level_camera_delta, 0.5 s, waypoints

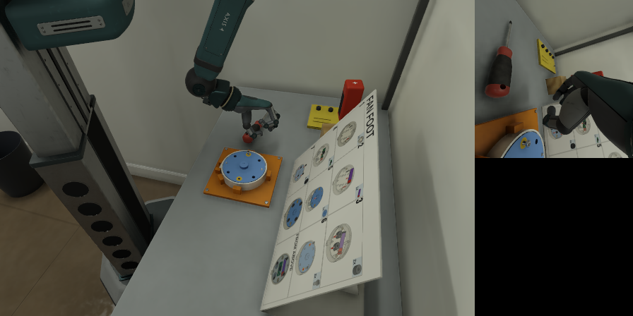R 53 553 627, 33 87 -36, 89 -15 43, 8, tips 17 31 106, 18 63 108, 7 43 74. Base. Camera 632, -4 71 70, 100 5 0

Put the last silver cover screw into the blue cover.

R666494588503484514499t500500500i500500500m500500500 B500500500
